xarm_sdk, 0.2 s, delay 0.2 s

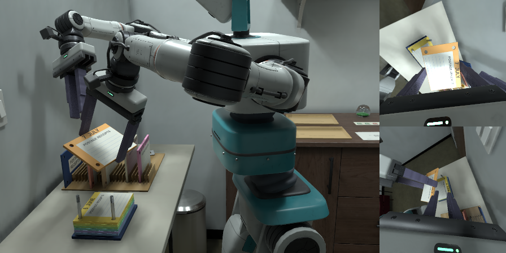R 499 12 259, -7 57 -82, 71 -55 -45, 26. L 441 112 201, 32 -33 -89, 73 -51 45, 104. Base. Camera 360 1019 505, -14 -95 -29, -99 15 -3
right.set_servo_cartesian([499.0, 12.3, 258.9, -151.3, -21.3, 40.8])
right.set_gripper_position(175)
left.set_servo_cartesian([440.5, 112.1, 201.3, 152.9, 4.6, 52.6])
left.set_gripper_position(692)
base.move(0.0, 0.0, 0.0)

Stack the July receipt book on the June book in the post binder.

right.set_servo_cartesian([496.9, -54.4, 192.3, -172.3, -22.0, 65.7])
left.set_servo_cartesian([445.8, 122.0, 157.5, 171.9, 2.6, 68.0])
left.set_gripper_position(666)
base.move(-0.1, 0.0, 0.0)
